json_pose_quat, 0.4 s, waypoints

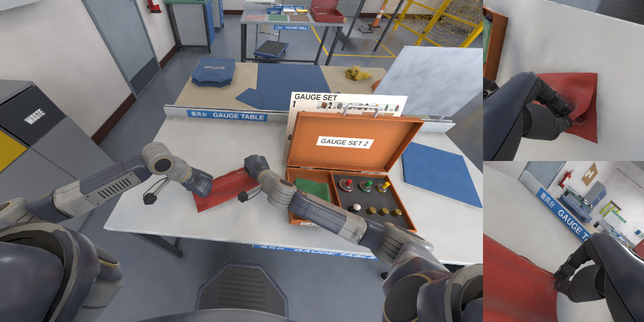R 500 17 41, 39 21 -89, 80 41 45, 0, tips 12 39 125, 19 51 125, 8 48 124, -10 43 56, -22 42 51. L 397 189 42, 40 21 -89, 28 90 33, 0, tips 13 -41 124, 20 -53 126, 6 -46 124, -10 -43 56, -22 -42 51. Base. Head 5 52. Camera 108 7 606, 61 5 -79, 9 -100 0
{"right": {"position": [0.500, 0.017, 0.041], "rotation": [0.117, 0.507, 0.831, 0.197], "gripper": 0.000, "thumb": [0.012, 0.039, 0.125], "index": [0.019, 0.051, 0.125], "middle": [0.008, 0.048, 0.124], "ring": [-0.010, 0.043, 0.056], "little": [-0.022, 0.042, 0.051]}, "left": {"position": [0.397, 0.189, 0.042], "rotation": [0.183, 0.173, 0.958, 0.141], "gripper": 0.000, "thumb": [0.013, -0.041, 0.124], "index": [0.020, -0.053, 0.126], "middle": [0.006, -0.046, 0.124], "ring": [-0.010, -0.043, 0.056], "little": [-0.022, -0.042, 0.051]}, "base": [0.000, 0.000, 0.000], "head": [0.088, 0.908]}

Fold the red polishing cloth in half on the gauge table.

{"right": {"position": [0.502, 0.017, 0.041], "rotation": [0.118, 0.506, 0.831, 0.198], "thumb": [0.018, 0.067, 0.112], "index": [0.019, 0.036, 0.119], "middle": [0.005, 0.039, 0.119], "little": [-0.021, 0.041, 0.052]}, "left": {"rotation": [0.184, 0.173, 0.957, 0.141], "thumb": [0.018, -0.067, 0.112], "index": [0.020, -0.036, 0.119], "middle": [0.005, -0.037, 0.118], "ring": [-0.011, -0.043, 0.056], "little": [-0.021, -0.042, 0.050]}, "base": [-0.001, 0.001, 0.000], "head": [0.092, 0.901]}
